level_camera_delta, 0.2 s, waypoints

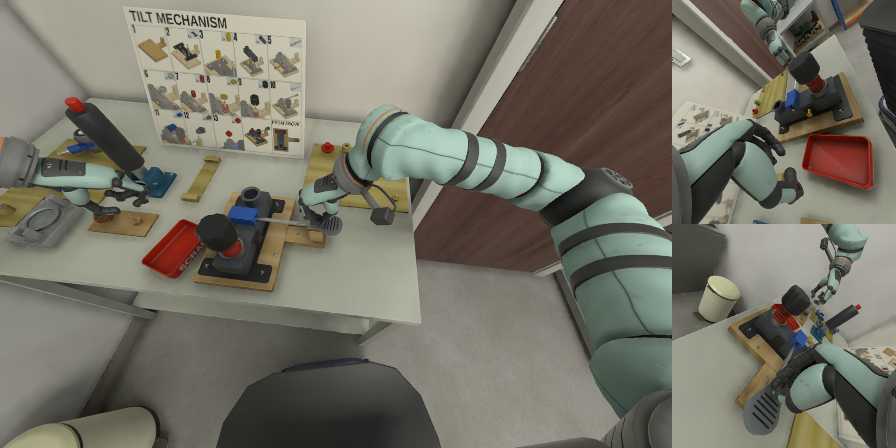R -21 359 233, 0 100 0, -99 0 12, 0, tips 13 36 102, 19 42 103, 5 42 102. L -352 330 231, 0 100 0, -88 0 -48, 10, tips 14 -23 90, 15 -56 91, 5 -36 62. Base. Head -6 42. Camera 441, 3 85 53, 100 -3 0

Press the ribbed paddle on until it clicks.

R500511500500500500500t502513495i499495498m499495499 L499501500500500500501t500501500i500500500m500500500 B500500500 E500500
